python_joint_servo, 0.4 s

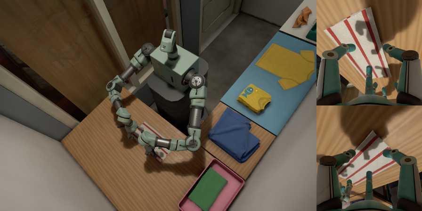R joints 71 15 -76 92 108 -111 -86, 504 3 862, 3 13 -99, -97 -25 -6, 73, tips 0 -45 146, 39 22 147, -39 22 147. L joints 66 35 -67 99 117 -124 -69, 499 179 862, -3 -3 -100, 99 16 -3, 73, tips 0 45 147, 39 -22 147, -39 -22 147. Torso joints 355. Base. Camera 584 613 2204, -23 -42 -88, -68 72 -16
right.servo_j([1.231, 0.261, -1.325, 1.598, 1.879, -1.944, -1.495])
right.gripper.move(0.073)
right.move_thumb(0.000, -0.045, 0.146)
right.move_index(0.039, 0.022, 0.147)
right.move_middle(-0.039, 0.022, 0.147)
left.servo_j([1.145, 0.612, -1.176, 1.727, 2.041, -2.168, -1.198])
left.gripper.move(0.073)
left.move_thumb(0.000, 0.045, 0.147)
left.move_index(0.039, -0.022, 0.147)
left.move_middle(-0.039, -0.022, 0.147)
torso.move(0.355)
base.move(0.000, 0.000, 0.000)

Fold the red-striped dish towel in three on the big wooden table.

right.servo_j([1.277, 0.251, -1.424, 1.647, 1.900, -1.931, -1.105])
right.gripper.move(0.074)
right.move_index(0.039, 0.023, 0.146)
left.servo_j([1.113, 0.615, -1.171, 1.809, 2.039, -2.206, -1.379])
left.gripper.move(0.074)
left.move_index(0.039, -0.023, 0.147)
left.move_middle(-0.039, -0.023, 0.146)
